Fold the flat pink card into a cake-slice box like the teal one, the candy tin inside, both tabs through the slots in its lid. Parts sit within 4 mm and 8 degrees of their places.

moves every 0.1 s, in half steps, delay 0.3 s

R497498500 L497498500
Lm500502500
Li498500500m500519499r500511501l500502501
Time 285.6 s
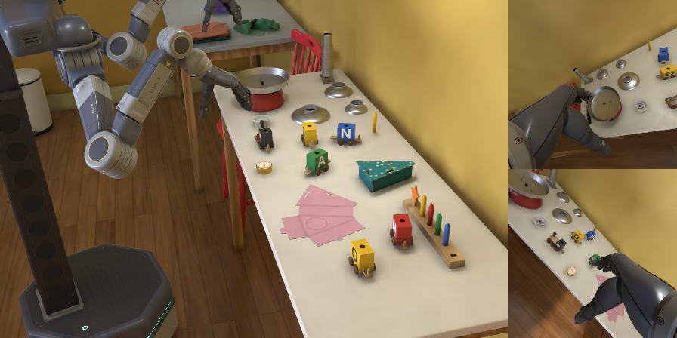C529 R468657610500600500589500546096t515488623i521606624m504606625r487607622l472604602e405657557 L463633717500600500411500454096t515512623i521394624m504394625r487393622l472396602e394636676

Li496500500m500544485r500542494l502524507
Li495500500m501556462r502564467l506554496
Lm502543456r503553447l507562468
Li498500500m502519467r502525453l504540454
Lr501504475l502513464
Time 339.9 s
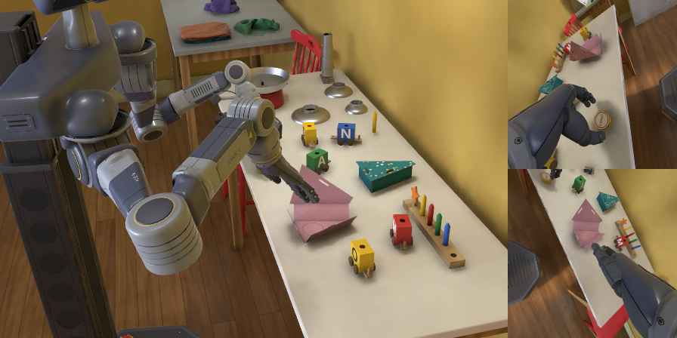C529 R495667507477595479569531565029t556604575i527644597m505651606r483645597l460623585e458622430 L491700626500600500438500578060t515490625i524415626m507415625r490460566l479461560e409681647

hold
hold
L500496500
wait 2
L497500500
hold
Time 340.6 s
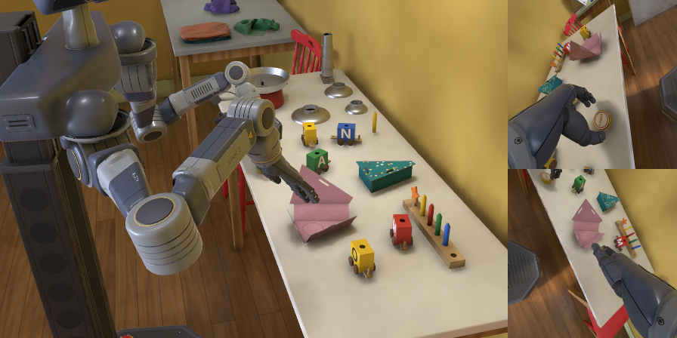C529 R495667507477595479569531565029t556604575i527644597m505651606r483645597l460623585e458622430 L491700626500600500438500578060t515490625i524415626m507415625r490460566l479461560e409681647

hold
L497504500
L497510500
L497518500
L497524500
L499528502
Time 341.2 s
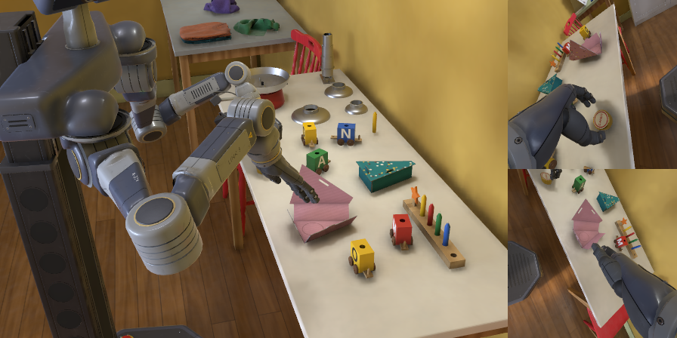C529 R495667507477595479569531565029t556604575i527644597m505651606r483645597l460623585e458622430 L491701626500600500438500578060t515490625i524415626m507415625r490460566l479461560e408681647

L499528502
L498520499
L498512499
L497506500
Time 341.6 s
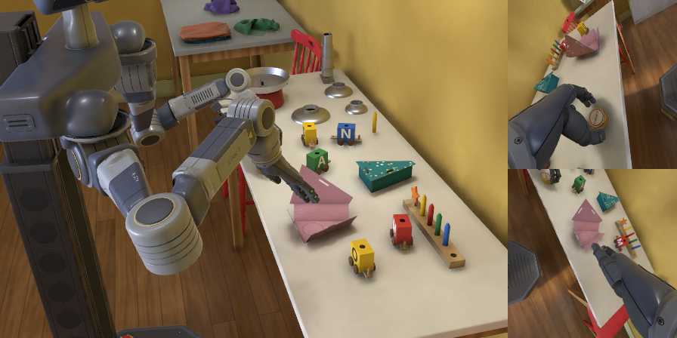C529 R495667507477595479569531565029t556604575i527644597m505651606r483645597l460623585e458622430 L491707626500600500438500578060t515490625i524415626m507415625r490460566l479461560e407684643

hold
hold
hold
Lt500493500i500508500m500508500
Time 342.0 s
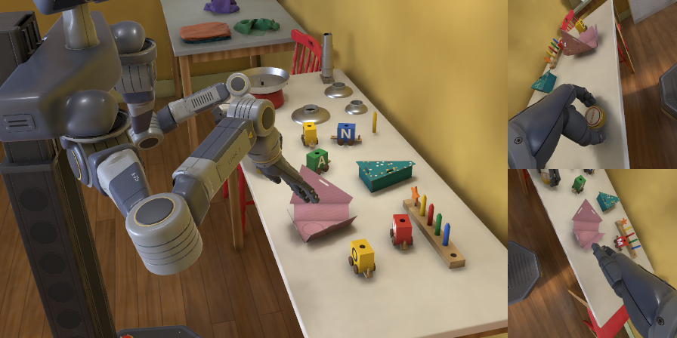C529 R495667507477595479569531565029t556604575i527644597m505651606r483645597l460623585e458622430 L491709626500600500438500578060t515490625i524415626m507415625r490460566l479461560e406684642

Lt500489500i500511500m500512500
Li500511500m500512500
Lt500498500i500502500m500502500
Lt500494499i500502499m500502499r500500498l500500499
Lt501488498i499504499m500504498r500500497l501500497
Lt501487497i499506499m500507498
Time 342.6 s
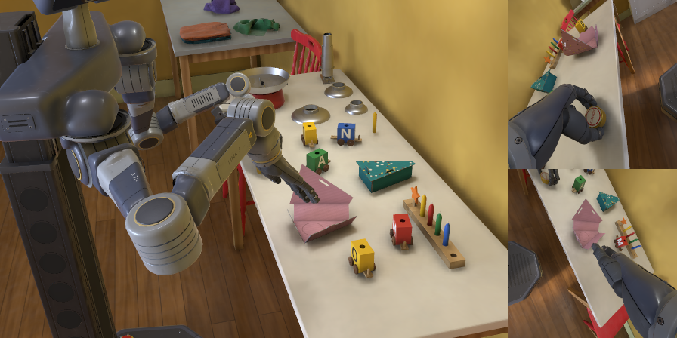C529 R495667507477595479569531565029t556604575i527644597m505651606r483645597l460623585e458622430 L491709626500600500438500578042t515482625i524425626m507425626r490460566l479461560e406684642

Lt501486497i499508499m499509498r500500497
L498494499r500500497l501500498
L498484499l500500498
L498464499r500500497l500500498
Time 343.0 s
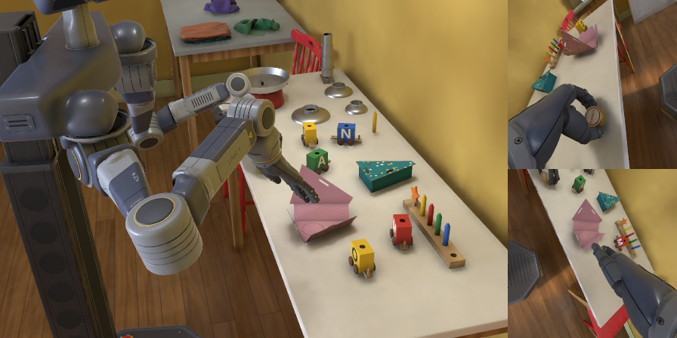C529 R495667507477595479569531565029t556604575i527644597m505651606r483645597l460623585e458622430 L491709626500600500438500578040t516480624i523426625m507425625r490460564l479461557e406684642

L500438500t500486497r500500497l500500498e515474537
L499416502e523462549
L497404500m501508498r500499497l500499498e528458550
L497398500e535452551
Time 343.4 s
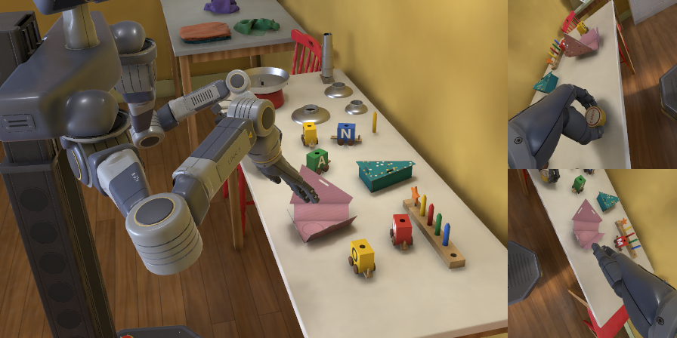C529 R495667507477595479569531565029t556604575i527644597m505651606r483645597l460623585e458622430 L491705626500600500438500578039t516480624i523427625m506426625r490460561l479461555e407683644

L498394499e539446550
L502402491r499499499l500499499e542446544
L507420477500496500500e542452534
L515446455500492500500e545466521
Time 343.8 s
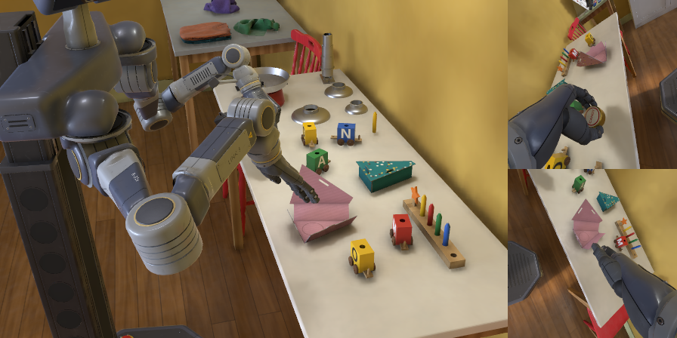C529 R495667507477595479569531565029t556604575i527644597m505651606r483645597l460623585e458622430 L491685626500600500438500578039t515480624i524427625m506426625r490459558l479460553e413674655

R498498499 L525472432500488500500t500486498r500499499l500499499e552480508
L532490414500484500500e558488497
L535498404498482499500e566488491
L537502402498480499500e573486486
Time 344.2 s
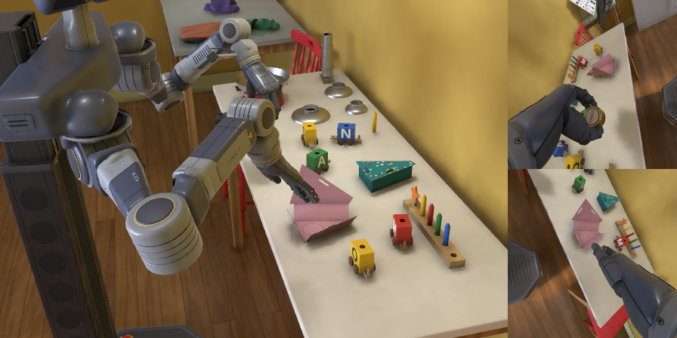C529 R495667507477595479569531565029t556604575i527644597m505651606r483645597l460623585e458622430 L493667621500600501436500576039t515481624i524427625m506426625r490459557l478459552e422664662

L537502402500480500500e582484481
L537502402500482500500e586482474
L537502402498482499500e587480464
L535502404498480499500e586478455
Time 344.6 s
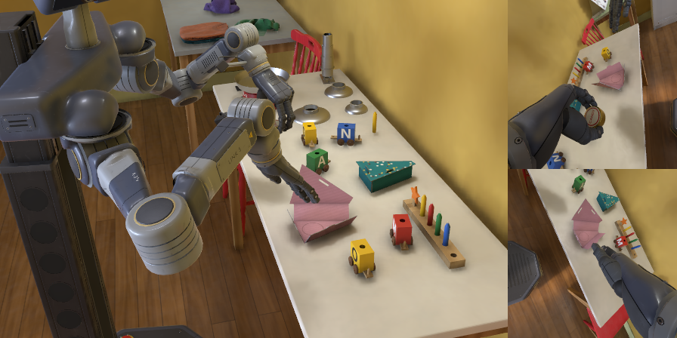C529 R495667507477595479569531565029t556604575i527644597m505651606r483645597l460623585e458622430 L501666601500600500426500567039t515481624i524427625m506426625r490458556l478458551e437660661

L534502402498480499500e587478445
L535502404498480499500e585478436
L534504405500482500500e577478429
L531512415500484500500e560484433
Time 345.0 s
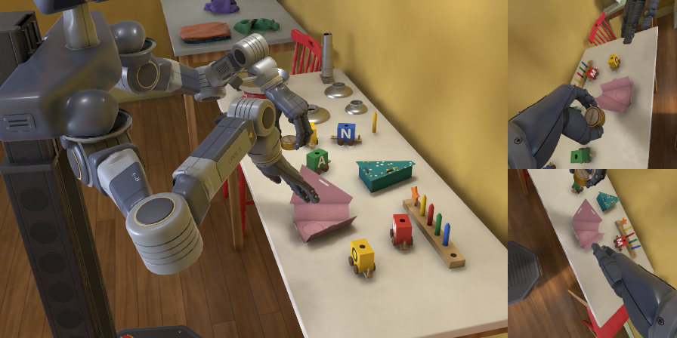C529 R495667507477595479569531565029t556604575i527644597m505651606r483645597l460623585e458622430 L510667579499600500417499556039t515481624i524427625m506426625r490458556l478458551e457655653

L522526435498488499500
L513544461498492499500
L506562484
L500572497498498499500
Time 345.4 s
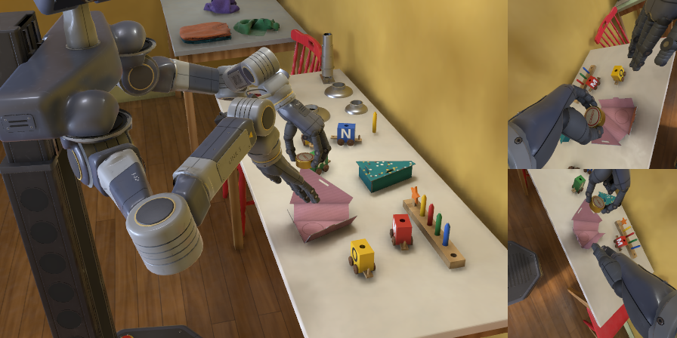C529 R495667507477595479569531565029t556604575i527644597m505651606r483645597l460623585e458622430 L518669558499600500410499544039t515481624i524427625m506426625r490458556l478458551e474650638

L497570503e474536506
L497558500e479526506
L499540502
L497524500
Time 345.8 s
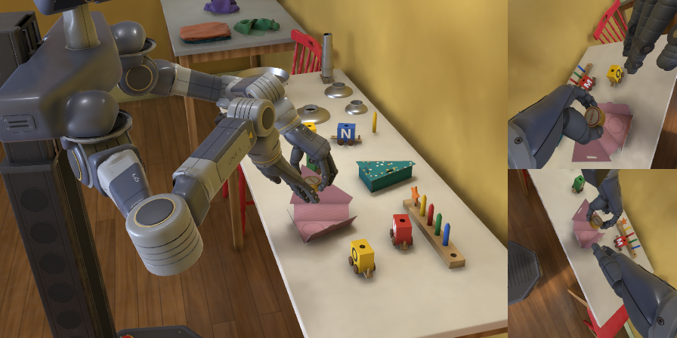C529 R495667507477595479569531565029t556604575i527644597m505651606r483645597l460623585e458622430 L520681553499600500409499541039t515481624i524427625m506426625r490458556l478458551e473657634

hold
hold
hold
hold
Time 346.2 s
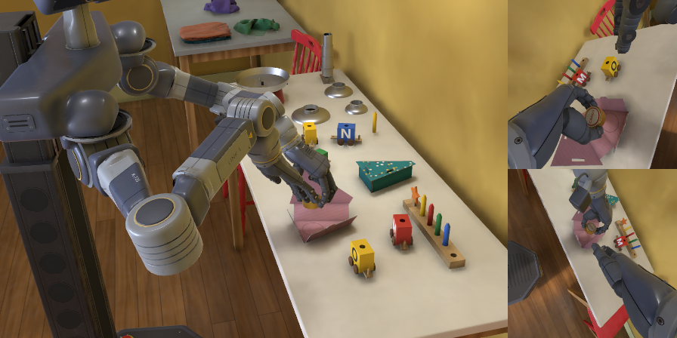C529 R495667507477595479569531565029t556604575i527644597m505651606r483645597l460623585e458622430 L520691553500600500409500540039t515481624i524427625m506426625r490458556l478458551e469662635

L499498502
L499498504
hold
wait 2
L497508500
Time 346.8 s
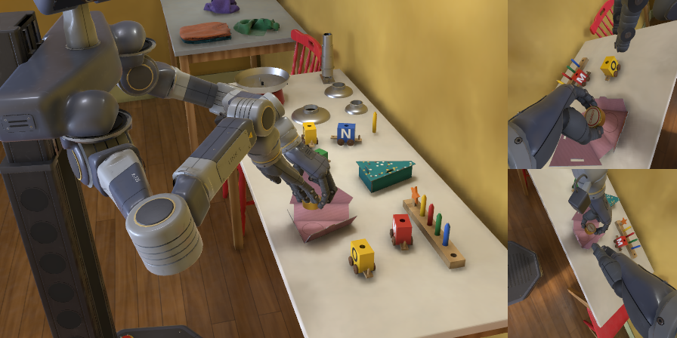C529 R495667507477595479569531565029t556604575i527644597m505651606r483645597l460623585e458622430 L520691553500600500409500540039t515481624i524427625m506426625r490458556l478458551e469662635

L498518499
L498530499501500498500
L496542499
L497548500
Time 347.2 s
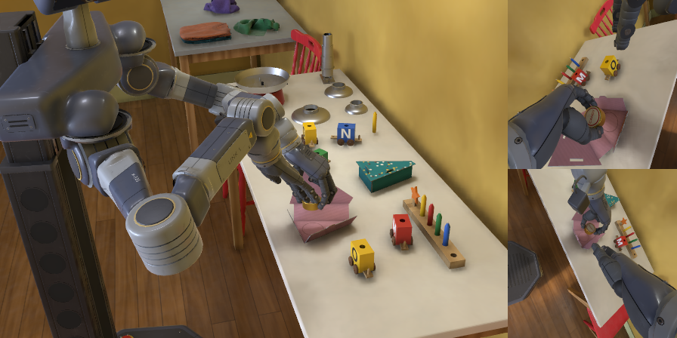C529 R495667507477595479569531565029t556604575i527644597m505651606r483645597l460623585e458622430 L520693553500600500409500540039t515481624i524427625m506426625r490458556l478458551e468663635

L497546500e487516500
L497538500e492510501
L499528502
L499518502
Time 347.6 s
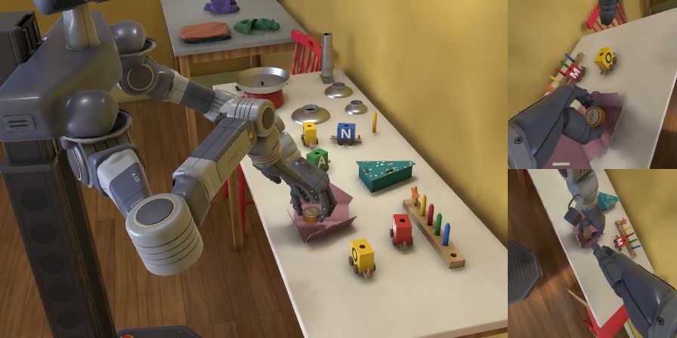C529 R495667507477595479569531565029t556604575i527644597m505651606r483645597l460623585e458622430 L520702553500600500409500540039t515481624i524427625m506426625r490458556l478458551e465667635

L499510502t501489498i500505499m500506498r500499500
Lt500496500i500502500m500502500
Lt500501500i500499500m500499500r500501500
Lt500502500i499498500m500498500r500501500
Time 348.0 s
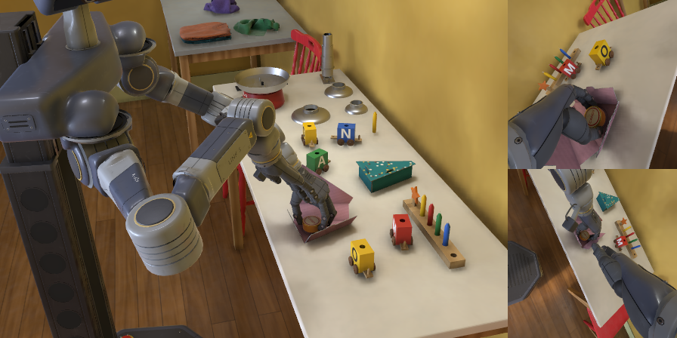C529 R495667507477595479569531565029t556604575i527644597m505651606r483645597l460623585e458622430 L520708553500600500409500540039t515481624i524427625m506426625r490458556l478458551e463669635

Lt500503500i500496500m500497500
Lt500504500i500495500m500496500
Lt500505500i500494500m500494500r500500503l500502503
Lm500496500r500501503l500501503
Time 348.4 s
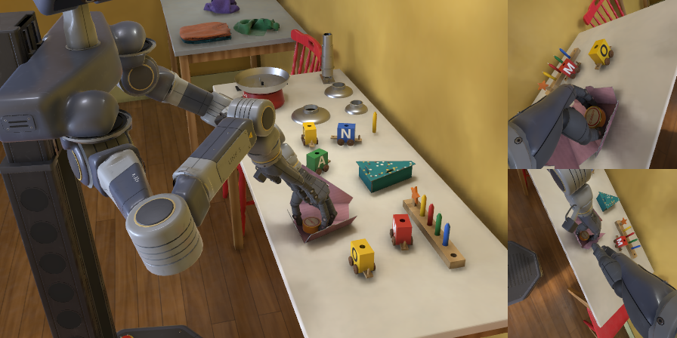C529 R495667507477595479569531565029t556604575i527644597m505651606r483645597l460623585e458622430 L520708552500600500409500540044t515483625i524425625m506424625r490458556l478458551e463669635

Lr500501507l501502505
Ll501501502
Ll500500502
Lr500500502l501501503
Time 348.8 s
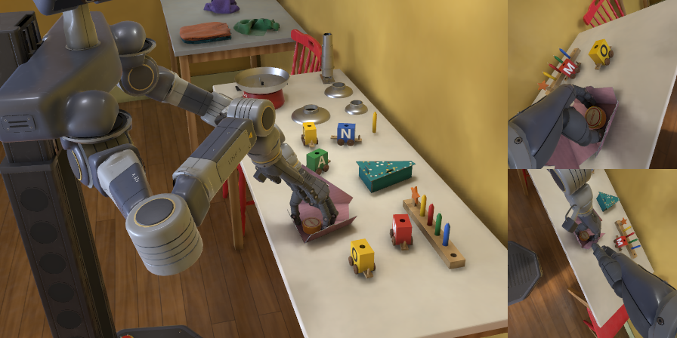C529 R495667507477595479569531565029t556604575i527644597m505651606r483645597l460623585e458622430 L520708552500600500409500540054t515488625i524419625m506419625r490459560l478459554e463669635

Lr500500502
Lr500500502l501501503
Lr500500502
Ll500500501
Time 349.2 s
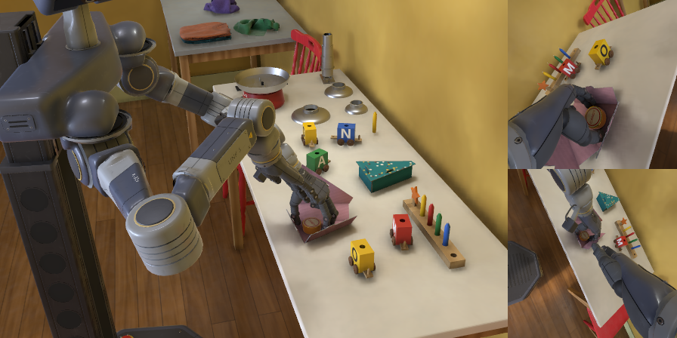C529 R495667507477595479569531565029t556604575i527644597m505651606r483645597l460623585e458622430 L520708552500600500409500540054t515488625i524419625m506419625r490460564l479461557e463669635

L497490500
L497478500
L499456502
L499436502
L497418500e533460499
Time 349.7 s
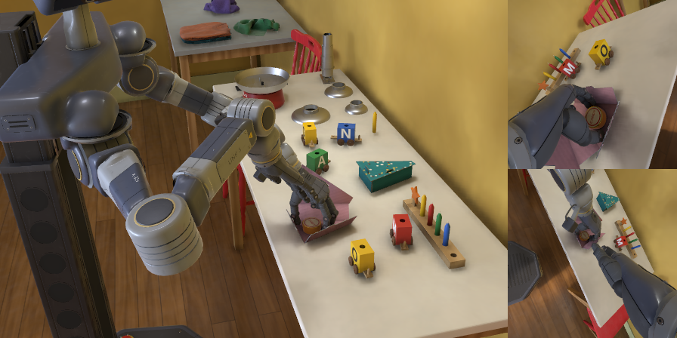C529 R495667507477595479569531565029t556604575i527644597m505651606r483645597l460623585e458622430 L519707552500600500409500540054t515488625i524419625m506419625r490460566l479461559e464668635

L497406500e538450499
L499402502e535450499
R499500502 L498406506498504499500
R504504501500496500500 L497426516497514497500
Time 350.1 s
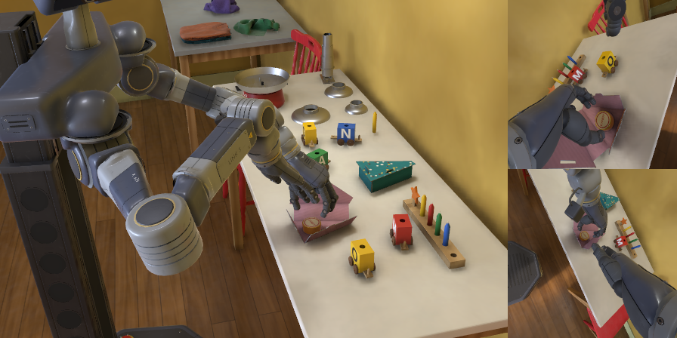C529 R495667507477595479569531565029t556604575i527644597m505651606r483645597l460623585e458622430 L519695552500600500409500540054t515488625i524419625m506419625r490460566l479461559e468663635

R513510500501490498500 L499448526494520495500
R526518501501480498500 L500468534490526494500
R536526502501472498500 L497480540488532492500
R541530501503468497500 L499484541488534492500
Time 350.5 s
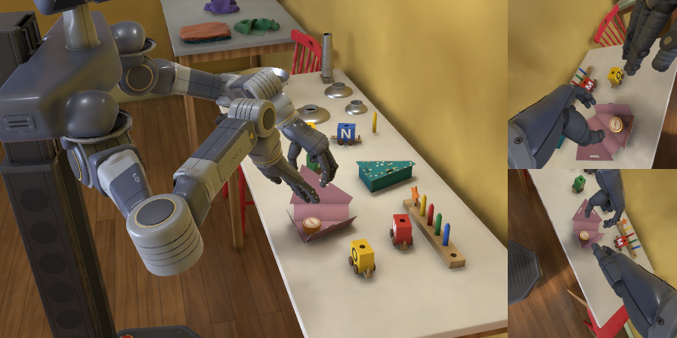C529 R496667507477595479568531566029t556604575i527644597m505651606r483645597l460623585e458622430 L519675554501600499411502545054t515488625i524419625m506419625r490460566l479461559e473654636

R544532498503466497500 L499486541488534492500
R544532498504466498500e518522516 L496494544488534492500e450520533
R544532498504466498500 L495500549489534491500
R544532498503466497500 L495506551489534491500
